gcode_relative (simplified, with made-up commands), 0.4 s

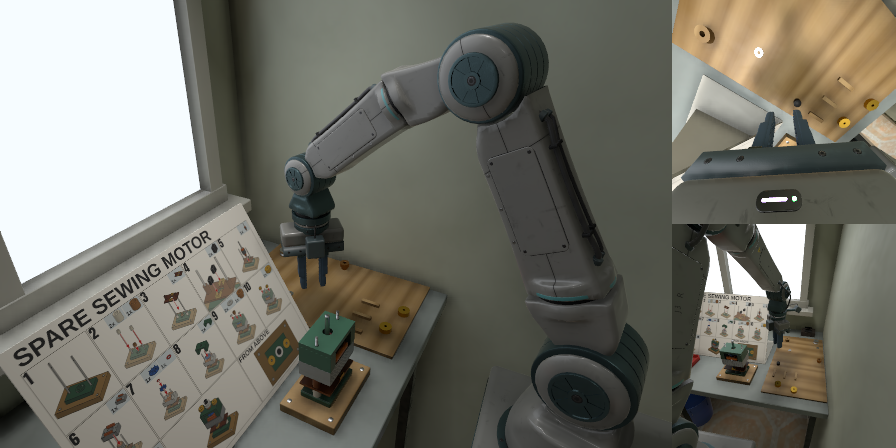R 519 -119 104, -1 0 -100, -79 -62 1, 26. Base. Camera 173 511 626, 37 -79 -48, -90 -43 1

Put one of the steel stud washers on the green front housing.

G91 G1 X62.4 Y-36.0 Z-41.4 A0.3 B-0.2 C9.5 S25.7
